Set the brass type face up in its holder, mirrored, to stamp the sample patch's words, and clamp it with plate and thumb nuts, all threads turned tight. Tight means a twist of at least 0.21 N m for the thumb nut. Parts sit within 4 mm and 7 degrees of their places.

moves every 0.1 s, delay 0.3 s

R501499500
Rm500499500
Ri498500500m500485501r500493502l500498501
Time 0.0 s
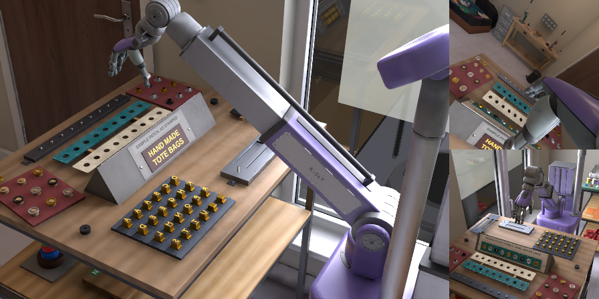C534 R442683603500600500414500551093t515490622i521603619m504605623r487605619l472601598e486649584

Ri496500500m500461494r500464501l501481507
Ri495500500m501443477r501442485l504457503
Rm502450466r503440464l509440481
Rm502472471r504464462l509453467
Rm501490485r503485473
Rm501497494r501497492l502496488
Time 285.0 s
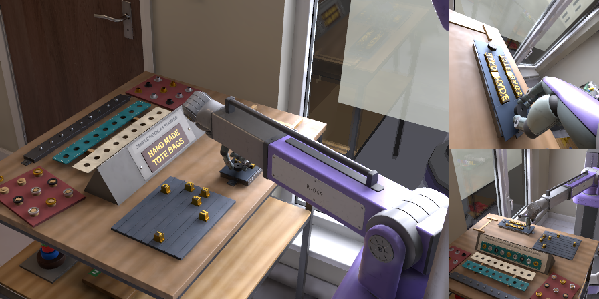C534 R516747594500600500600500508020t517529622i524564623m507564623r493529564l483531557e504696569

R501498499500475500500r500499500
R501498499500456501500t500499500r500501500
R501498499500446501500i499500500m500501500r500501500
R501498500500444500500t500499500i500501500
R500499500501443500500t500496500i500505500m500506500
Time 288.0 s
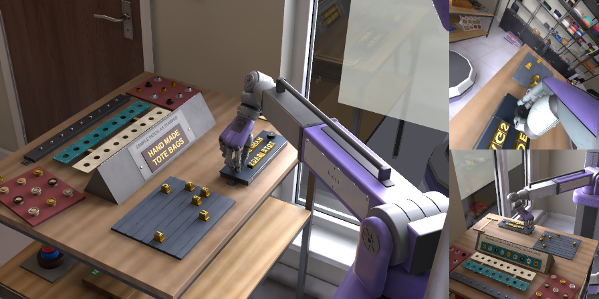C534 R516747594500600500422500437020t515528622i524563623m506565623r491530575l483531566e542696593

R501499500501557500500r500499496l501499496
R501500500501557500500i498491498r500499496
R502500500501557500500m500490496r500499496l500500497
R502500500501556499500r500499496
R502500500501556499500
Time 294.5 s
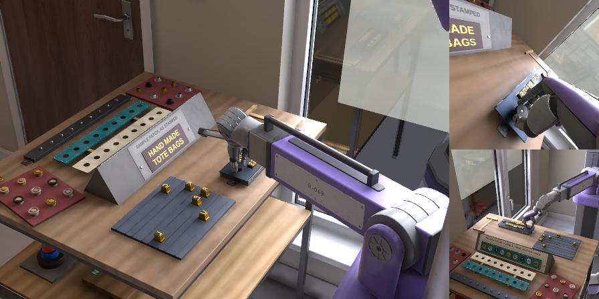C534 R515747595498600500550501587019t519529622i524563623m506564623r492528565l483531556e522696549

R502499498499555498500
R502499497499538498500t496515495i499492498m500493497
R501499497498517499500
hold
R501499497499500499500
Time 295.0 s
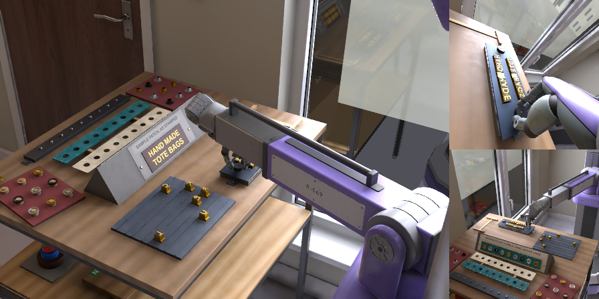C534 R516747595500600501599500511019t517528622i524561623m506563623r492529564l483531556e505696568

hold
Rt498514496i498495499m500494498
R501499497499498500500t499506498i499498499m500498499r500500499
R501499497499495500500t500499500i501500500m500501500r500500501
R501499497499479499500i500501500r499500500
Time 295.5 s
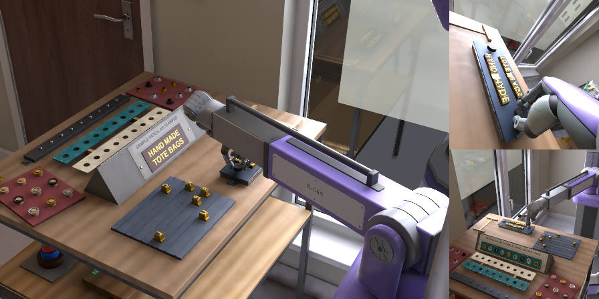C534 R516747595500600501600500507019t517528622i524561623m507564623r492529564l483531556e505696569

R501499498499459499500t499499500r500500499
R501499498499447500500i499501500m500501500r500500499
R501499498500443500500t499498500i500501500m500503500
R500499499501442500500t499495500i500506500m500506500r500500503l500500502
R500499499501442500500i499509499r500499505l500500505
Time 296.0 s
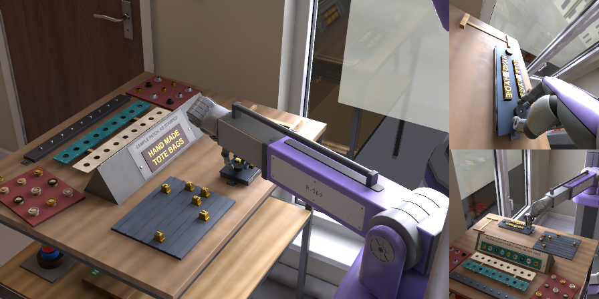C534 R516747595500600499584501555024t517525622i525564623m507565623r492529564l483531556e511696558

R501499499500443500500t499499500r499501509l500501510
R501499499500444500500i499503499l500501506
R501499500501445501500t499502499i500499500m500501500
R501498500501445501500r500501503l500500502
R501498501501445501500r500501503l500500503
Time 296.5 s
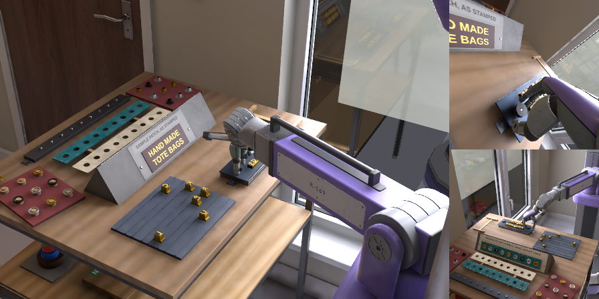C534 R516748594501600498496502600035t516522622i524573622m507571623r492529573l483531564e535696547

R501499501500443501500r500501503l500501506
R501499501500443501500r500501502
R500499500500443501500
R500499500500443501500
R500499500500442501500
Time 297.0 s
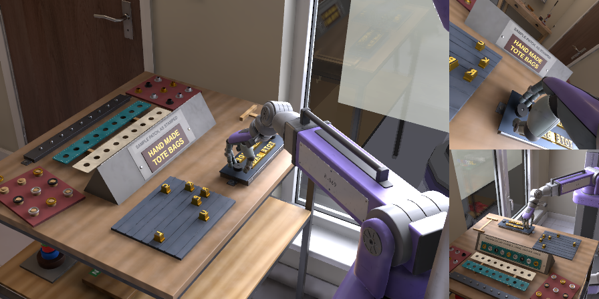C534 R516747594501600499413501549033t515523622i524571623m507572623r491531578l482532569e551696561

R500499500499443501500
R501499500499443500500m500499500
R501499501499442500500t500503500i500497500m500496500
R501499501499443500500t500504500i500496500m500495500
R500499500499459500500i500496500m500495500
